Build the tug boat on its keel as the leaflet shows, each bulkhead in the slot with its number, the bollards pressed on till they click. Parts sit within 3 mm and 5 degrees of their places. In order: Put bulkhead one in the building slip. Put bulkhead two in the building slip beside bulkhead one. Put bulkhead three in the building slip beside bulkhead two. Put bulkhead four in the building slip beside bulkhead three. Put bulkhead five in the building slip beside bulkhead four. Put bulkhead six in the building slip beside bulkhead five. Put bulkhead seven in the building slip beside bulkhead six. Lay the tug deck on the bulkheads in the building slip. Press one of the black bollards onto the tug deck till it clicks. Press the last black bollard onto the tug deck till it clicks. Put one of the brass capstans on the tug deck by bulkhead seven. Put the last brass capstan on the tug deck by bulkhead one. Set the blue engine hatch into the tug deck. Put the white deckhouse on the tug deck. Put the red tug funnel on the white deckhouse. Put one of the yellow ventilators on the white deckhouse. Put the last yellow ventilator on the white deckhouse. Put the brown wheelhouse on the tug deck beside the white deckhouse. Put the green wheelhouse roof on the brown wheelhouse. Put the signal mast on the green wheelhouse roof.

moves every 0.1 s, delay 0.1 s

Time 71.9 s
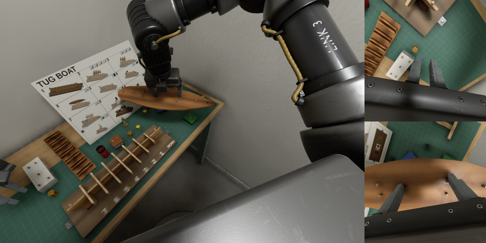C552 R481603360503596529600495504091e531508339 L389610275500600500480500402018e346522236

R466511454498474501500e480507496
R466511455498474501500
R466510454498474501500
R467510454498474501500
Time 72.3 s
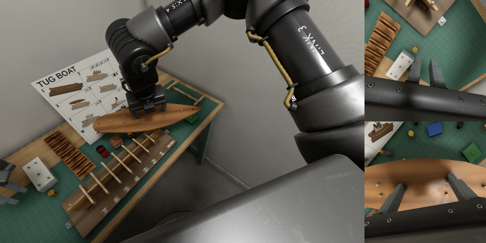C552 R466608341492596525591497542091e521511337 L389610275500600500480500402018e346522236

R467511454499473501500
R466511453499473501500
R468510455498475501500
R470510458498477501500
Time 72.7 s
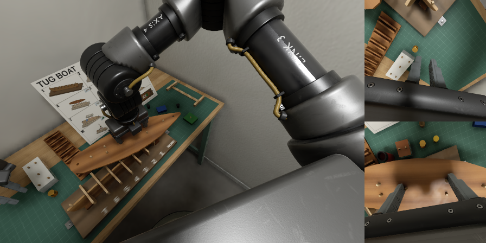C552 R451613321482597518568499574091e509515332 L389610275500600500480500402018e346522236

R480515471499483500500
R489518484499491500500e485512494
R496513494
R499504498500499501500
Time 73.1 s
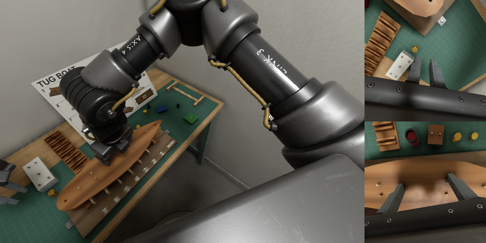C552 R444619310479597512551500586091e503520329 L389610275500600500480500402018e347522236

hold
R501499500
hold
hold
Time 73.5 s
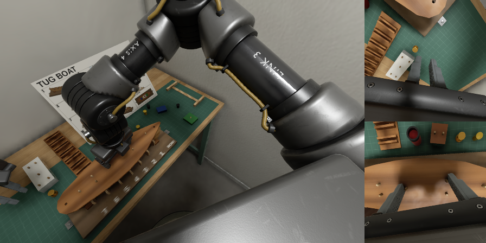C552 R443620310478597513550500586091e503520329 L389610275500600500480500402018e346522236

R501500501
R501501501
R501502500
R501503500
R500505500
